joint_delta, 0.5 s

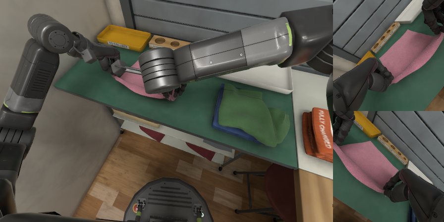R joints 112 9 -102 111 -115 91 -66, 447 36 868, -1 0 -100, 98 -18 -1, 0, tips 15 41 124, 22 52 126, 7 53 124, -13 47 122, -28 49 109. L joints 52 43 -22 108 61 -89 2, 529 238 868, 0 0 -100, -83 56 0, 0, tips 15 -46 121, 22 -49 125, 3 -48 126, -13 -47 122, -28 -49 109. Torso joints 190. Base. Head 5 50. Camera 143 9 1257, 51 5 -86, 8 -100 -1

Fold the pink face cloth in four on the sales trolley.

R515527509462511480436500t507542473i496472485m498489495r500500500l500500500 L574455467432484479490500t506468480i495526486m503513492r500499500l500500500 B500500500 E500500
